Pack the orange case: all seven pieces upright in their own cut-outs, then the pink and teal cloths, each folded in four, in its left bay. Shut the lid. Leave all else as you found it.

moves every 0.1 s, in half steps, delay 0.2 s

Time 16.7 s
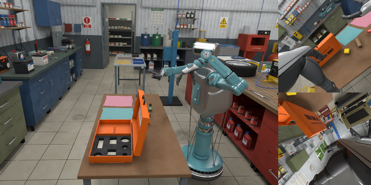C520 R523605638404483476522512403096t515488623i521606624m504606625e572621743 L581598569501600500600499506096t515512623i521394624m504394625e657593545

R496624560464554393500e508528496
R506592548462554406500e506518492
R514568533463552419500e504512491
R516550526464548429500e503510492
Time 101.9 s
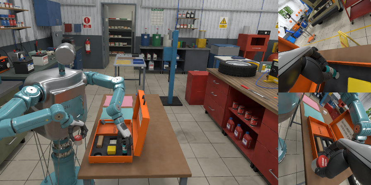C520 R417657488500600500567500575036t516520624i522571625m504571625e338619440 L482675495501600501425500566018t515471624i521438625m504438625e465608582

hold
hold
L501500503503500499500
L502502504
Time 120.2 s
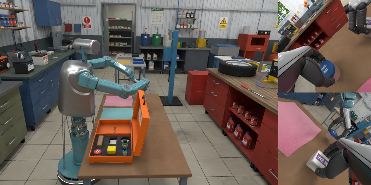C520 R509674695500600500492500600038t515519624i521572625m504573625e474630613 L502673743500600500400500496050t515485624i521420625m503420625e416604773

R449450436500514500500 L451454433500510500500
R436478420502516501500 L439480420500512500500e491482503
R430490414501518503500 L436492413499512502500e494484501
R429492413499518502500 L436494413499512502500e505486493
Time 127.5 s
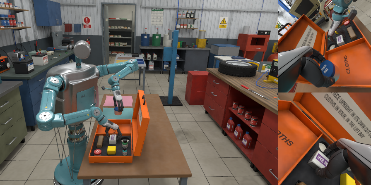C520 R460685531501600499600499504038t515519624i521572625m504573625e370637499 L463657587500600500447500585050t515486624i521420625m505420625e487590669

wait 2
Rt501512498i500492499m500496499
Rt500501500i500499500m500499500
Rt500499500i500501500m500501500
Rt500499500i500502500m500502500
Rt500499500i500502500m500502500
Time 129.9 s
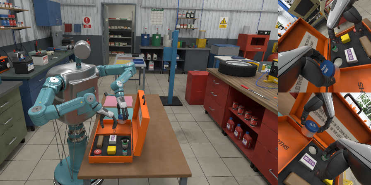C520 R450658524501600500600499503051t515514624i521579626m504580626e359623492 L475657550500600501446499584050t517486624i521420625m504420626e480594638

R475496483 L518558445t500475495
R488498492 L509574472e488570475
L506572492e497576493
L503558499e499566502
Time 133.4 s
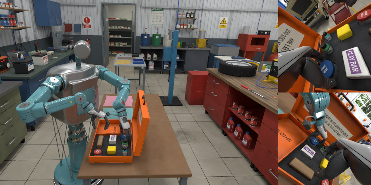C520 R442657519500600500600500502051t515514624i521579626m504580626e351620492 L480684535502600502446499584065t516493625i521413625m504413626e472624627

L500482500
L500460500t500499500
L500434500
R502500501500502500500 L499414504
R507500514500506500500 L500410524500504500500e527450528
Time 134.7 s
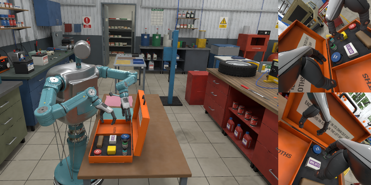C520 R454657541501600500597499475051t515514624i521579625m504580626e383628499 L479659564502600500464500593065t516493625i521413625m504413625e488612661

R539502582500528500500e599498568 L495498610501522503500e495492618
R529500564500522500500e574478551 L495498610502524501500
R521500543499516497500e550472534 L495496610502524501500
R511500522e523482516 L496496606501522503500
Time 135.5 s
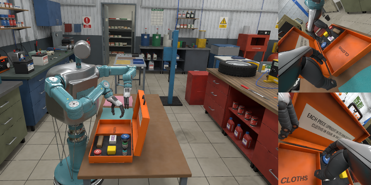C520 R465657563501600499586498449051t515514624i521579625m504580626e407626514 L478657606501600499493501600065t516493625i521413625m504413625e482610703

L499500509
hold
hold
hold
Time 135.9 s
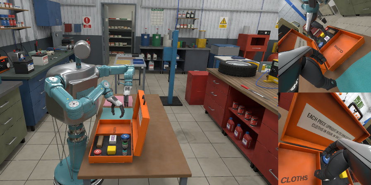C520 R465657563501600499586499449051t515514624i521579626m504580626e407626514 L477656614500600500498500600065t516493625i521413625m504413625e479609710

B498502503
B493508511
B485516522
L501500506 B477524533
B470531542
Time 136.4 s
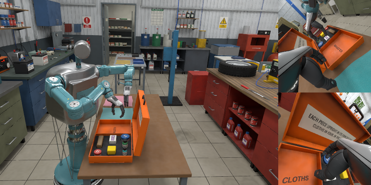C520 R465657566501600500587499451051t515514624i521579625m504580626e408626517 L477657616500600500497500600065t516493625i521413625m504413625e477609713

B464536550
B460540557
B456543561
B454544563
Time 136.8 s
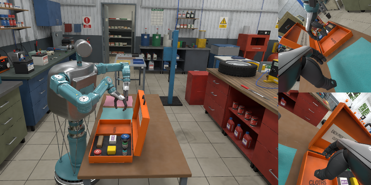C520 R467657596501600500592499462051t515514624i521579626m504580626e417626540 L473657648500600500484500599065t516493625i521413625m504413625e461609744

B454544564
B456543562
B459540558
B464536552
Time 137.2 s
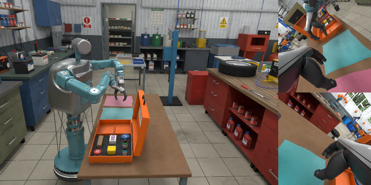C520 R461657649501600499599499483051t515514624i521579626m504580626e424626587 L455657701500600500463500593065t516493625i521413625m504413625e418609796

B470531544
B476525535
B483518524
B491509513
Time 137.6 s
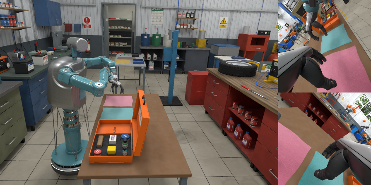C520 R451656681501600499600498497051t515514624i521579626m504580626e424626610 L438657731501600500450501587065t516493625i521413625m504413625e393609816

hold
hold
hold
hold
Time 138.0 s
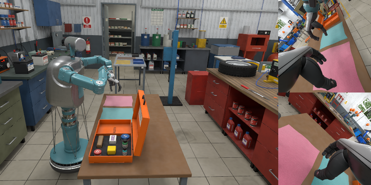C520 R447657692502600500600498502051t515514624i521579626m504580626e423626620 L431657741500600500446501584065t516493625i521413625m504413625e382609824

hold
hold
R508502498t500498500i500502500m500501500 L503500502500494500500t500503500i500497500m500497500
R514502497t500493500i500508500m500507500 L508500506500486500500
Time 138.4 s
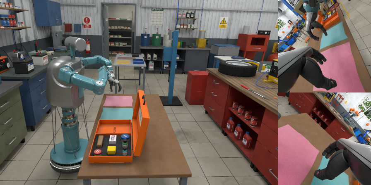C520 R447657691501600500600499502051t515514624i521579626m504580626e423626619 L431657741500600500446500584065t516493625i521413625m504413625e383609824

R517502497500498500500t500490500i500510500m500509500 L513500509500478500500m500498500
R517502497m500508500 L518500510500472500500
R511500498 L521500512500466500500
L521500512498464499500
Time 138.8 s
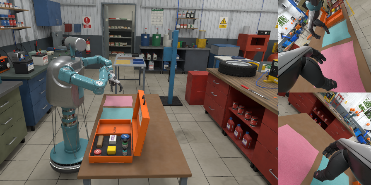C520 R450657691501600500600499502065t515507625i521587626m504587626e423626618 L433657742500600500437500577070t515495625i521411625m504411625e382609824

R501500498 L521502512498464499500
L523502513501464498500
L523502513501462498500
L520500514500462500500
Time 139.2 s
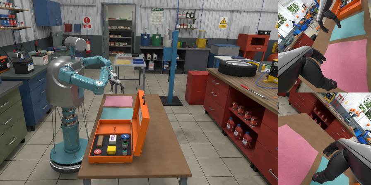C520 R451657690501600500600499503070t515504624i521589626m504589626e423626618 L437657744500600499421501561070t515496625i521410625m504411625e383610824

L520500514500464500500
L523500513500464500500
L523500513500464500500e520496489
L523500513501464498500e521494487
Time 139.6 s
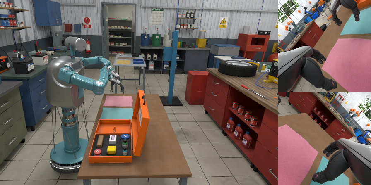C520 R451657690501600500600499503070t515504624i521589626m504589626e423626618 L443657748501600500406501534070t515496625i521410625m504411625e386611821

L521500512501466498500
L519500511500468500500
L515502510500474500500
L510502507500482500500
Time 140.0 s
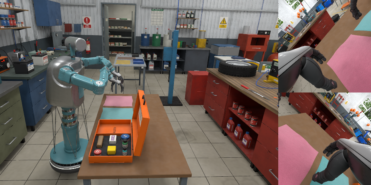C520 R451657690501600500600499503070t515504624i521589626m504589626e423626618 L447657750501600500401501512070t515496625i521410625m504411625e389610819

L505500503500490500500
hold
hold
hold
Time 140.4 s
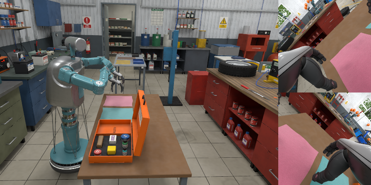C520 R451657690501600500600499503070t515504624i521589626m504589626e423626618 L449657751501600500400501497070t515496625i521410625m504411625e392611818

R501516503 L499516497
R500536507 L502536494
R500562510 L501562491
R501580513 L502580489
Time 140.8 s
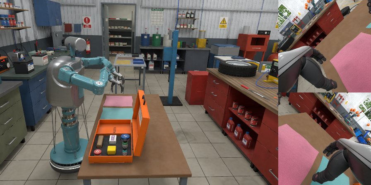C520 R451659691501600500600499503070t515504624i521589626m504589626e423626618 L449659751501600500400501497070t515496625i521410625m504411625e392611817

R502594516e487542505 L502594487e509542487
R502598516e486540507 L503598485e510542482
R500592510 L501592488e506542485
R500580507 L500582493e502538487
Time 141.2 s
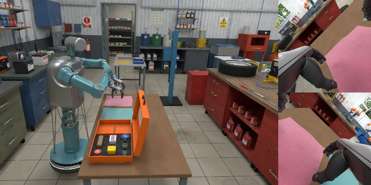C520 R451677694501600500600499503070t515504624i521589626m504589626e420634619 L450677749501600500400501497070t515496625i521410625m504411625e394619815

R501560503 L499560497
R500538500 L500538500
R500518500 L500518500
R498510499
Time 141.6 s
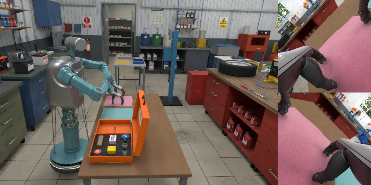C520 R451692695502600500600498503071t515503624i521589626m504589625e417642621 L450692747501600500400501497070t515496625i521410625m504411625e394627812

Rt501501500
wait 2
R499506502t501506500i500496500m500495500 L500504500t500495500i500505500m500505500
R499502502 L499502497
R499502502i500496500
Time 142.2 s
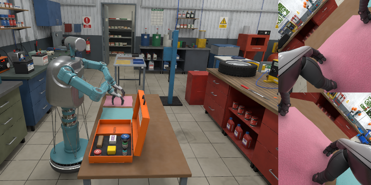C520 R451692695501600500600499503070t514504624i521589626m504589625e417642621 L450692747501600500400501497070t515496624i521411625m504411625e395627812

Rt501506500i500495500m500495500 Lt501495500i500505500m500505500
Rt501506500m500495500 Lt501495500i500505500m500505500
Rt501506500i500495500m500495500 L500502500t501495500i500505500m500505500
Rt501506501i500495500m500495500 Lt501495500i500505500m500505500
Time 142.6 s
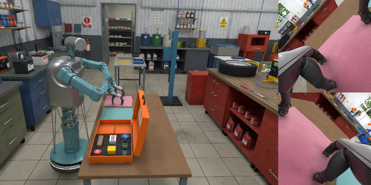C520 R451692695501600500600499503063t514506624i521584626m504585625e417642621 L450692747501600500400501497063t514494624i521417625m504415625e395627812

Rt501506501i500495500m500495500 Lt501494500i500505500m500505500
R500502500t501506500i500495500m500495500 Li500505500m500505500
R500502500500500500500t501505500i500495500m500495500 Lt500494500i500505500m500505500
Ri500495500m500495500 Li500505500m500505500
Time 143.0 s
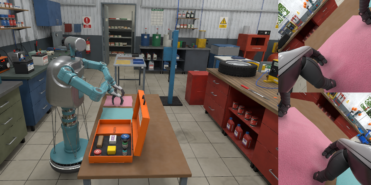C520 R451692695501600500600499503055t514508625i521577626m504579625e417642621 L450692747501600500400501497055t515492624i521423626m504420625e395627812

Rt501505500i500494500m500495500 Lt500494500i500505500m500505500
Ri500494500m500494500 Lt501494500i500506500m500505500
Rt501506500i500494500m500494500 Li500506500m500505500
Ri500494500m500494500 Lt501494500i500506500m500505500
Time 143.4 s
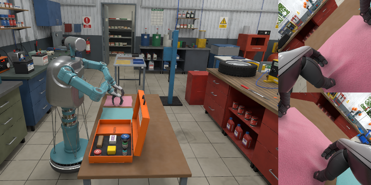C520 R451692695501600500600499503048t515510624i521572626m504575626e417642621 L450692747501600500400501497048t514489624i521427626m504425625e395627812

Rt500506500i500494500m500494500 L499502502t500494500i500507499m500505500
R501502498t500506500i500494500m500494500 Li500508499m500505500
Rt500507500i500494500m500494500 Lt500495500i500507499m500505500
Rt500507500i500494500m500494500 L500500500t500494500i500505500m500505500
